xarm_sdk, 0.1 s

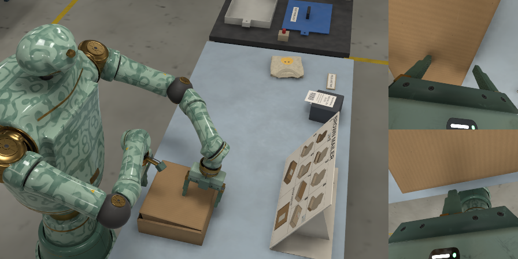R 284 79 93, 0 11 -99, 5 -99 -11, 0. L 484 85 80, -18 -15 -97, 98 3 -19, 100. Base. Camera 842 -976 1366, -25 71 -66, 95 32 -1
right.set_servo_cartesian([284.2, 79.0, 92.7, -173.7, -0.3, 2.9])
right.set_gripper_position(0)
left.set_servo_cartesian([483.9, 85.5, 80.0, -169.0, 7.9, 93.2])
left.set_gripper_position(774)
base.move(0.0, 0.0, 0.0)

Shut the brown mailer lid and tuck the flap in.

right.set_servo_cartesian([279.9, 78.7, 95.3, -173.7, -0.2, 2.9])
left.set_servo_cartesian([484.0, 85.6, 77.4, -170.9, 8.0, 93.3])
left.set_gripper_position(773)
